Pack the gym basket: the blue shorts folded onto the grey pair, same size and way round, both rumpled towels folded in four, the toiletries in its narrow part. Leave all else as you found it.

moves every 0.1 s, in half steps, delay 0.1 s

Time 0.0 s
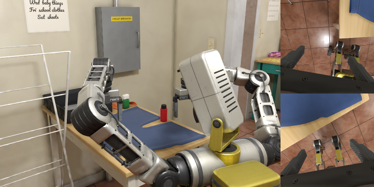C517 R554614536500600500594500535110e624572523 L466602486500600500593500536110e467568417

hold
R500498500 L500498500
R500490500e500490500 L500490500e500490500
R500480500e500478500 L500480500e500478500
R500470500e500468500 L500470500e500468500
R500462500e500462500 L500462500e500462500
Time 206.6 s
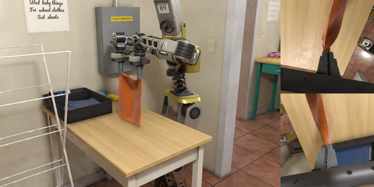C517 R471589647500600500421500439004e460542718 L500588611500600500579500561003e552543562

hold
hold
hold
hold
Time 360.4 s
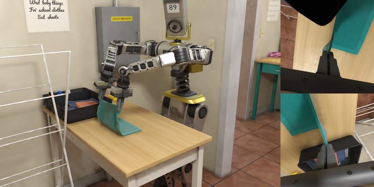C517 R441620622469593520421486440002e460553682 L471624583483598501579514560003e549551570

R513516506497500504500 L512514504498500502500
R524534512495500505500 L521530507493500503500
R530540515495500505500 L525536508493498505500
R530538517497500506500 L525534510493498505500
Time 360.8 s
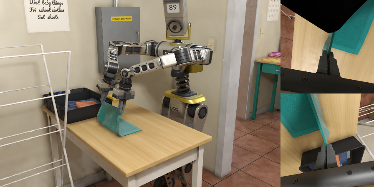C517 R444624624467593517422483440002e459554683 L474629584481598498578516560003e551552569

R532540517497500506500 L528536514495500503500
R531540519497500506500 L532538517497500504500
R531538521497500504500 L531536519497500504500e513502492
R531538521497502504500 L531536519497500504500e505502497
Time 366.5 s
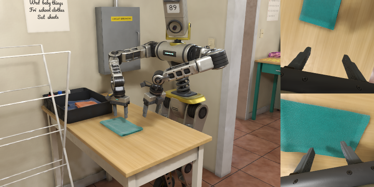C517 R470648619502600504416499554065e459570685 L514629581482596522577500564080e590553556

R499514482496532501500 L508488485506500503500
R499514480498532502500 L506486485506500503500
R499514480497532504500 L508486487504498503500
R501516482497530504500 L508488487503498505500
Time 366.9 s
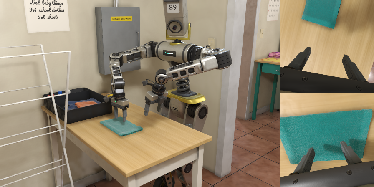C517 R470650616501600502430499571065e461573683 L515627578480595525577499564080e595553556

R500528490498520502500 L505494493
R499538496
R500528500
L500500500
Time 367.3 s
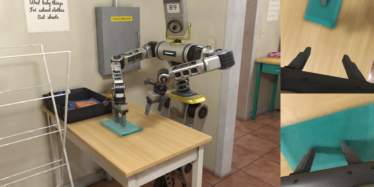C517 R470657613500600501441499581065e463577680 L516625576477594526576500565080e598553556

hold
hold
R500510502
R500518500498498500500
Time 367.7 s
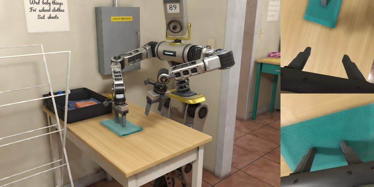C517 R470658613500600500441499581065e463577680 L516625576478594526576500565080e598553556

hold
hold
R500506500
hold
R500504500500500500492
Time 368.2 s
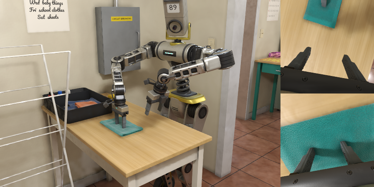C517 R470659613500600500441500580065e463578680 L516625576478594526576500565080e598553556

hold
hold
hold
R500506500500500500493
hold
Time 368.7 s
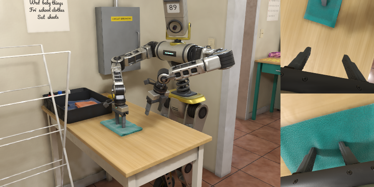C517 R470659613500600500441500580058e463578680 L516625576478594526576500565080e598553556

R500504502500500498493
hold
hold
hold
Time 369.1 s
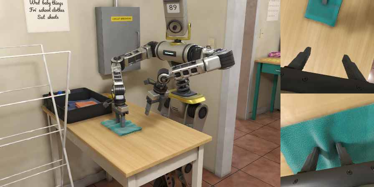C517 R470659613501600499441501581044e463578681 L516625576478594526576500565080e598553556

R500506502502500500493
hold
hold
hold
R500504500500500500493
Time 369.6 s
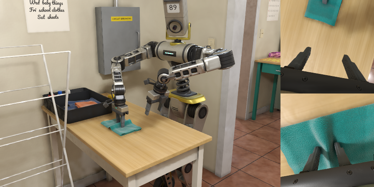C517 R470659613500600500441500581037e463578680 L516625576478594526576500565080e598553556

hold
hold
hold
R500506502500500500493
hold
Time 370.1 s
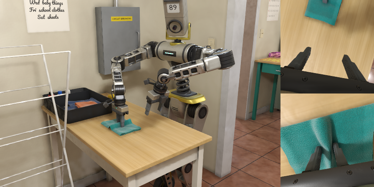C517 R470659613500600500441500581030e463578680 L516625576478594526576500565080e598553556

hold
hold
R500506502500498500492
hold
hold
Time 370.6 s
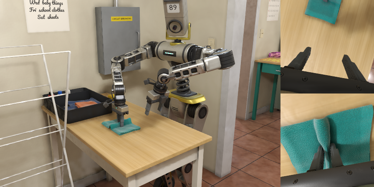C517 R470659613500600500441500581017e463578680 L516625576478594526576500565080e598553556

hold
R500506502502500500493
hold
hold
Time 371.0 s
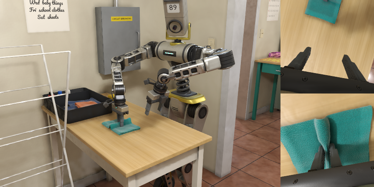C517 R470659613500600500440500580014e463578680 L516625576478594526576500565080e598553556

hold
R500506502500500500493
R500506502500500500493
R502508500500500498495
R502508500500500498495
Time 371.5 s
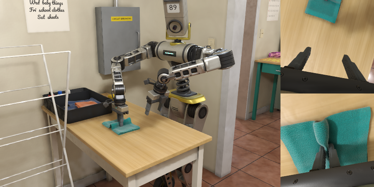C517 R470659613500600500440500580010e463578680 L516625576478594526576500565080e598553556

hold
hold
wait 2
R502492500
R504476501
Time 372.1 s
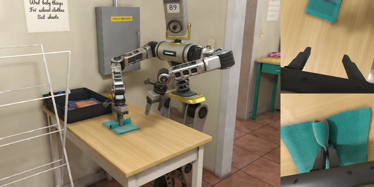C517 R470659613500600500441500580009e463578680 L516625576478594526576500565080e598553556

R502466500e492472501
R502462500e492470501
R500458500e494478501
R500452500e493478503
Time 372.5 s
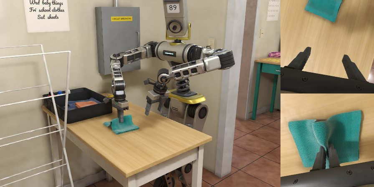C517 R471651613500600500441500580009e462574681 L516625576478594526576500565080e598553556

R500450500e493474503
R500452500
R500450500
R500450500 L500500500
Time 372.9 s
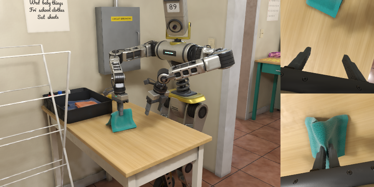C517 R471642613500600500441501580009e460568682 L516625576478594526576500565080e598553556

R500450500
R500452500
R500452500
R500452500
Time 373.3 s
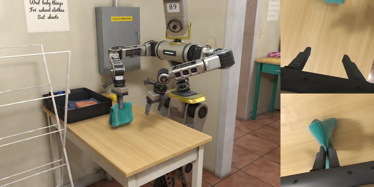C517 R471630613500600500441501580009e459563684 L516625576478594526576500565080e598553556

R500452500e500468500 Le502500500
R500454500
R500470500
hold
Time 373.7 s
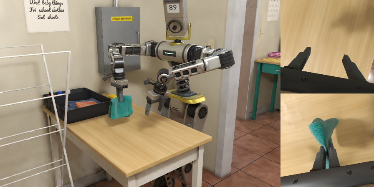C517 R471620613500600500441500580009e459557684 L516625576478594526576500565080e598553557

hold
hold
hold
hold
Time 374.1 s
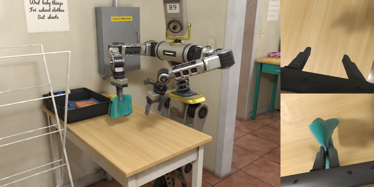C517 R470619613500600500441500580009e459556684 L516625576478594526576500565080e598553557

hold
hold
hold
hold
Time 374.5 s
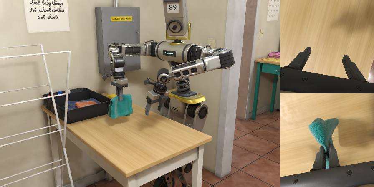C517 R470619613500600500441500580009e459557684 L516625576478594526576500565080e598553557

hold
hold
hold
hold
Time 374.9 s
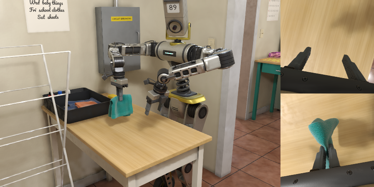C517 R470619613500600500441500580009e459557684 L516625576478594526576500565080e598553557

hold
hold
hold
hold
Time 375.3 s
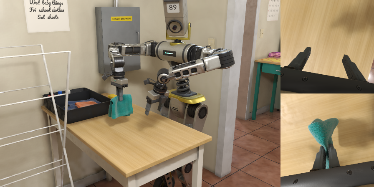C517 R470619613500600500441500580009e459557684 L516625576478594526576500565080e598553557

hold
R486486514500490502500
R472472526500482502500
R465466533502478500500
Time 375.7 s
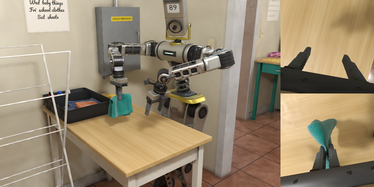C517 R468617615499600499437500577009e458556685 L516625576478594526576500565080e598553557

R467466533502478498500
R467466531500478500500
R467466531500476500500
R467468531500476500500
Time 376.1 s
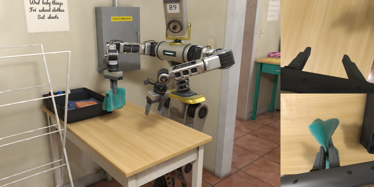C517 R461610622500600500425500566009e455553693 L516625576478594526576500565080e598553557

R467470531500478500500
R462480537502476502500
R455492542501474504500e492492541
R451498543499474506500e491496545
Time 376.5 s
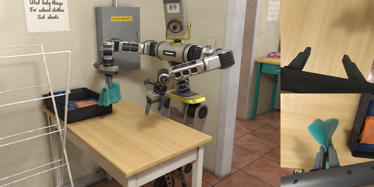C517 R454605629499600500416499554009e453551701 L516625576478594526576500565080e598553557

R451498545499472506500e493496547
R451500545501472504500
R453500543501474504500
R453500543499474504500
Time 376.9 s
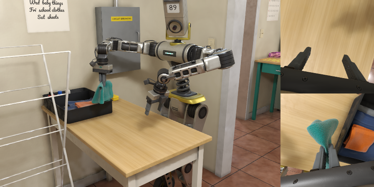C517 R442604639495600499406496534009e451550711 L516625576478594526576500565080e598553557

R451498543499472506500
R451498543499472506500
R453498543499472506500
R453498543501472506500
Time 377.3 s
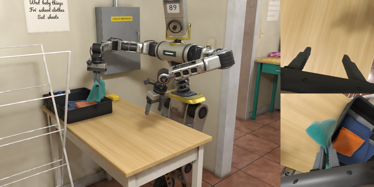C517 R431604649492600497401493515009e450551720 L516625576478594526576500565080e598553557

R451498543501474504500
R451498543499474504500e503500533
R451498543499472506500e505498535
R453498543499472506500e504500529
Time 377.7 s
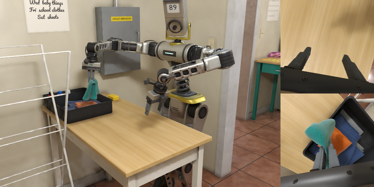C517 R422604657490599495401490498009e451552728 L516625576478594526576500565080e598553557

R453498543499472506500e505504531
R451498543499472506500e506506529
R453498543501474506500e505504523
R453500541501474504500e505502519
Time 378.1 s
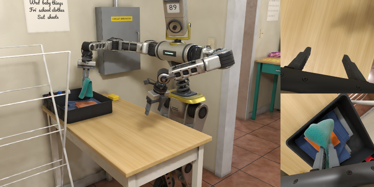C517 R411603667487599492404486478009e452553735 L516625576478594526576500565080e598553557

R453500541499474506500
R451504543499478508500
R451510545498482510500
R451512543496484510500
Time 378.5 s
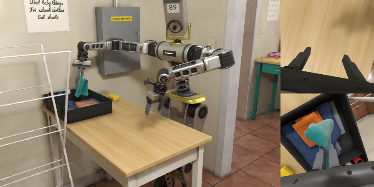C517 R399604677484598489410481460009e453554739 L516625576478594526576500565080e598553557

R451514543498486510500
R449514543498486510500
R449512543498486510500
R451512543496486512500
